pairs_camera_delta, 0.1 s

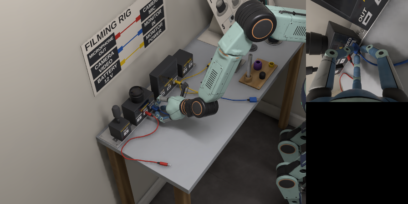R 26 26 1713, -61 4 79, 51 78 36, 21, tips 0 -17 147, 16 9 147, -17 10 148. Base. Camera 1309, -9 -68 -73

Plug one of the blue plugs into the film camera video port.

position x=+1 y=+1 z=+0 grip=-2 thumb thumb_x=+0 thumb_y=-1 thumb_z=+0 index index_x=-1 index_y=-1 index_z=+0 middle middle_x=+2 middle_y=-2 middle_z=-1 | base forward=+0 left=+0 turn_left=+0.0
